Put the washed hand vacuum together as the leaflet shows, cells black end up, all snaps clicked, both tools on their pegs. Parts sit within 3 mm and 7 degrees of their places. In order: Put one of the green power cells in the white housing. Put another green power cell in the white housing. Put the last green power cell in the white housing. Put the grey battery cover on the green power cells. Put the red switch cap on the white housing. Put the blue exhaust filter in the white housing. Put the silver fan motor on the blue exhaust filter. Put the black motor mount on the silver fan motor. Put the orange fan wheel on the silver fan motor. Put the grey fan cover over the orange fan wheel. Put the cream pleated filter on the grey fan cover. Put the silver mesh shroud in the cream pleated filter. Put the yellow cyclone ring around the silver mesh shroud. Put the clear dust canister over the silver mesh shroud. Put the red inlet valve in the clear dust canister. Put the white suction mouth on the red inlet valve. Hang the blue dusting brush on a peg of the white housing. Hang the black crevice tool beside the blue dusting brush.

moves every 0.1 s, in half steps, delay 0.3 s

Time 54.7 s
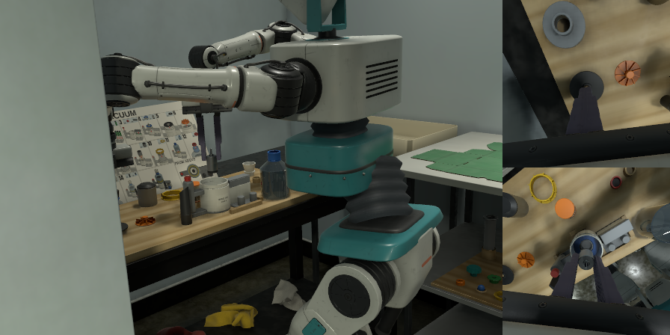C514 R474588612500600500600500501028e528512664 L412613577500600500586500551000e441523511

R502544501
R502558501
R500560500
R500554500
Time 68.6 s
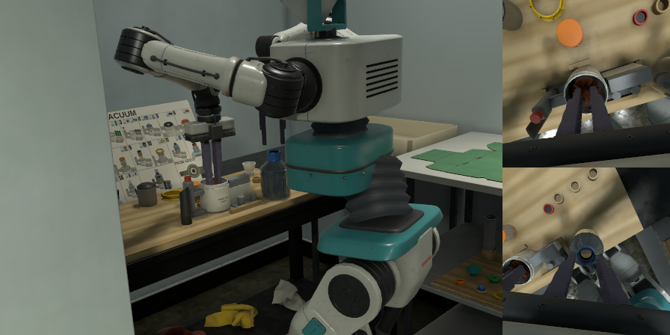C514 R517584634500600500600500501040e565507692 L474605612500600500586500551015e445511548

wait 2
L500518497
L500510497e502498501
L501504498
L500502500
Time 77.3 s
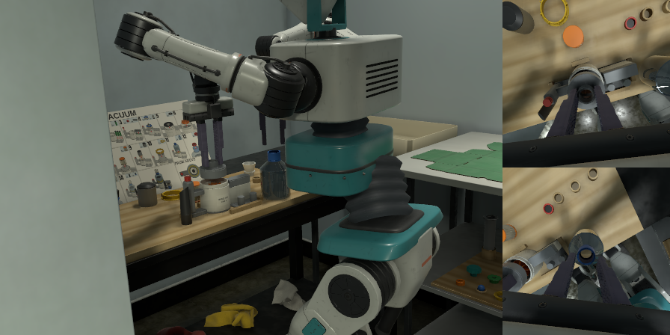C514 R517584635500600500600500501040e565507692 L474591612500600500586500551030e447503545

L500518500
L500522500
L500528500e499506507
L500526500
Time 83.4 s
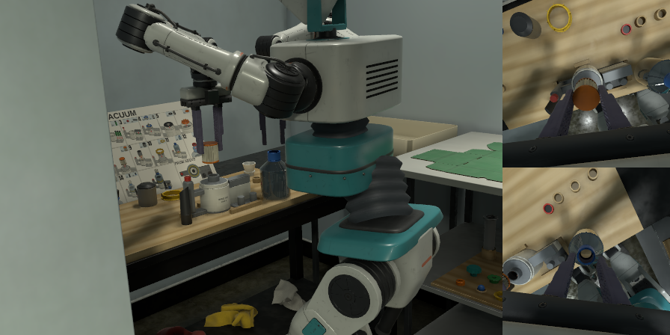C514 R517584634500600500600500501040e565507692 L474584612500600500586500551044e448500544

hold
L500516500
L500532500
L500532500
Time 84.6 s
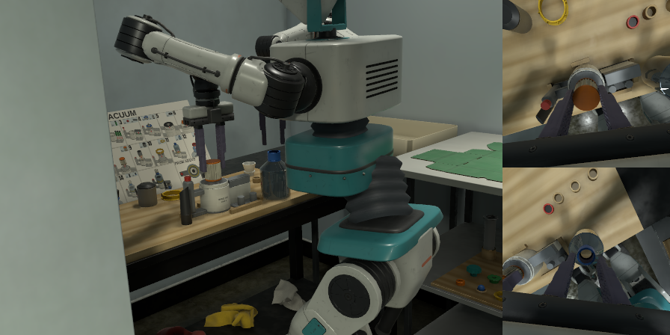C514 R517584635500600500600500501040e565507692 L474595612500600500586500551044e446505546

L500502500500500500523
hold
hold
hold
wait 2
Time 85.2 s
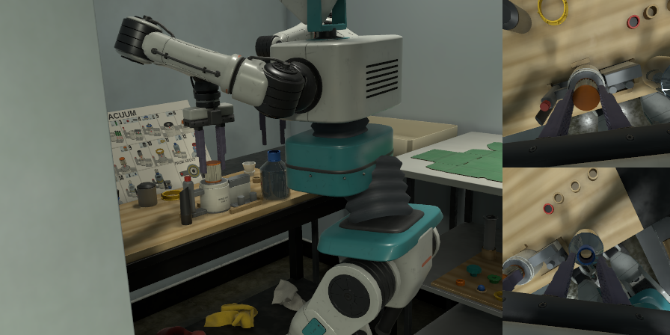C514 R517584635500600500600500501040e565508692 L474596612500600500586500551061e446506546

L500486500
L500460500e506478489
L484442505e508472486
L456438514
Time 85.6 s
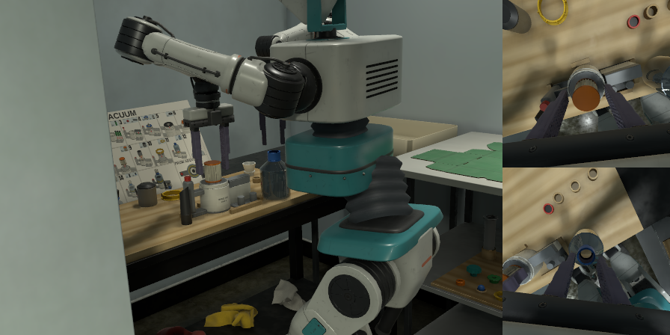C514 R517584635500600500600500501040e565507692 L474595612500600500586500551067e446505546

L429456526
L410484534
L400510536e494524518
L399526535e495530526
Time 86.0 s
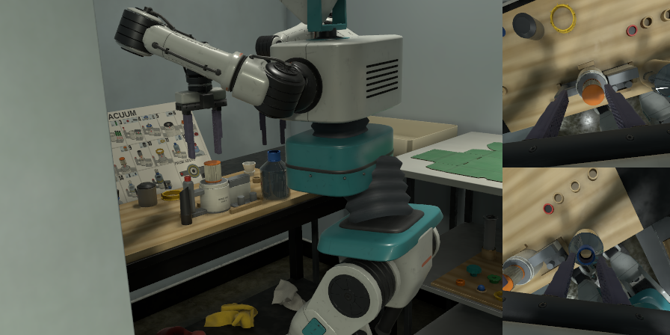C514 R517584634500600500600500501040e565507692 L465583615500600500586500551067e447502543

L399536535e495538532
L399542535e499540537
L406544533e502540542
L418546530
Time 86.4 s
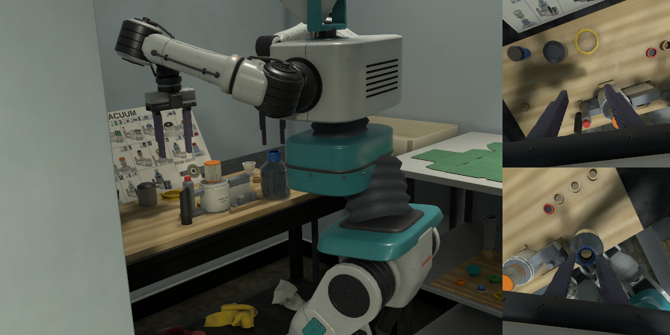C514 R517584634500600500600500501040e565507692 L444587623501600500586500551067e446509549

L439548523
L466546514
L484532508
L495514503
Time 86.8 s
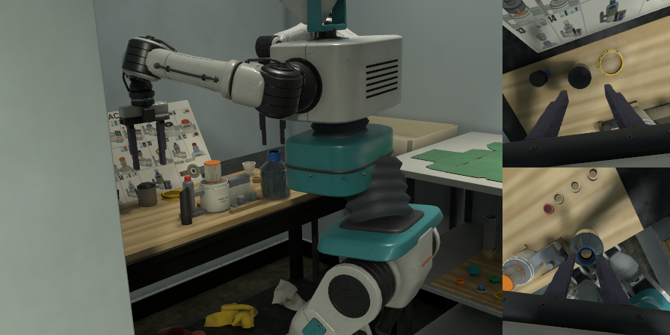C514 R517584635500600500600500501040e565507692 L426597629501600499586499551067e447518558

hold
hold
hold
L500518500
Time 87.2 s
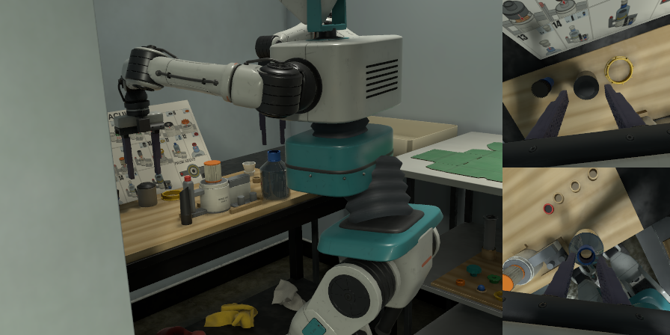C514 R517584635500600500600500501040e565507692 L424601630500600500586500551067e447521559

L500536500
L500546500
L500548500
L500540500e501516506
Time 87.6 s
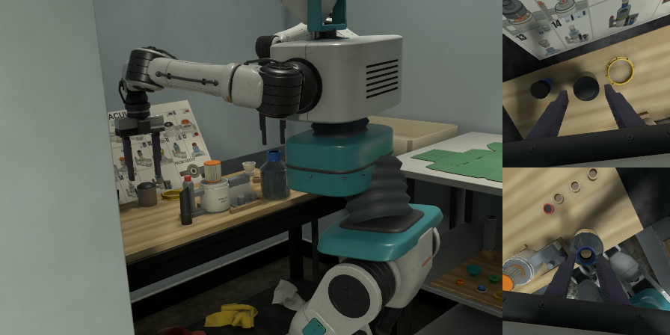C514 R517584635500600500600500501040e565508692 L424605630500600500586500551067e447523560

L500528500e502506504
L500514500
hold
hold
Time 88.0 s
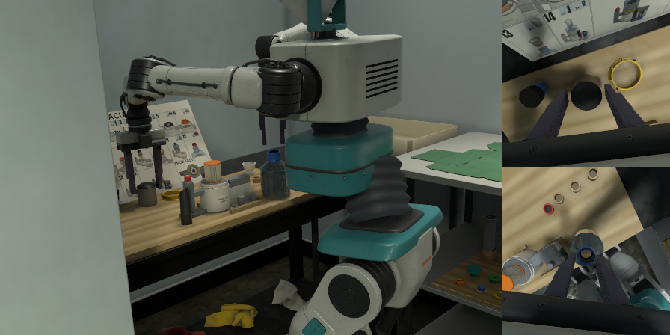C514 R517584635500600500600500501040e565507692 L424613630500600500586500551067e447527561

hold
L500498500500500500460
L500500500500500500460
L500500500500500500460
L500500500500500500460
L500500500500500500490
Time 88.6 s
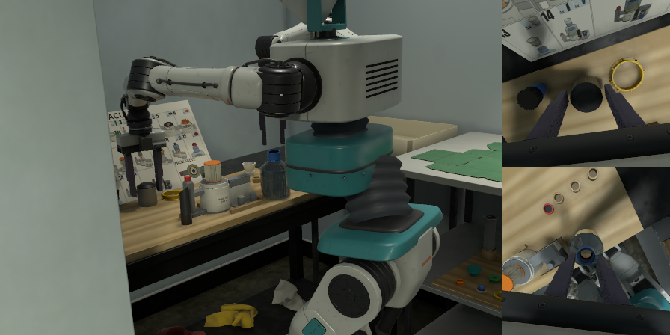C514 R517584635500600500600500501040e565507692 L424614630500600500586500551066e447527561

L500500500500500500490
L500486500500500500490
L500462500
L507436498
L522418492
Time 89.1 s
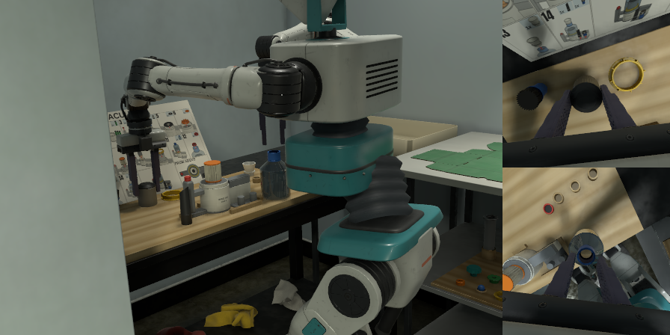C514 R517584635500600500600500501040e565507692 L424614630500600500586500551052e447527561

L541414484e498442470
L560418478e500440464
L571424474e501446463
L577428473e504450465
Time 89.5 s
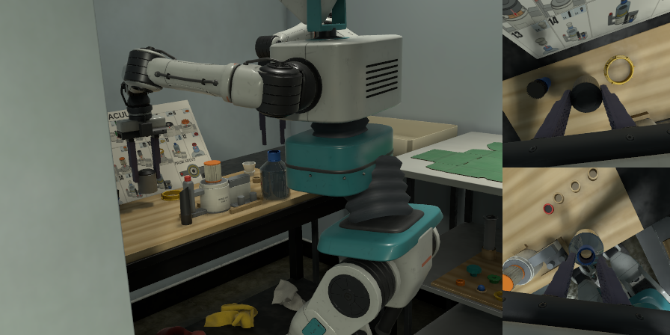C514 R517584635500600500600500501040e565507692 L428599629499600501586500551052e446517556

L581430472e507450468
L581430472e511454470
L582438470e513458474
L587452469e512464479
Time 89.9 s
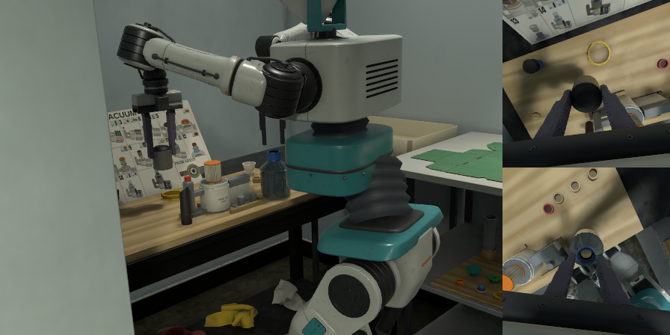C514 R517584635500600500600500501040e565507692 L443582623499600501586501551052e447505547

L587472469e511472483
L585496470e509480489
L568514477e504492495
L543526488500500497500e499502502
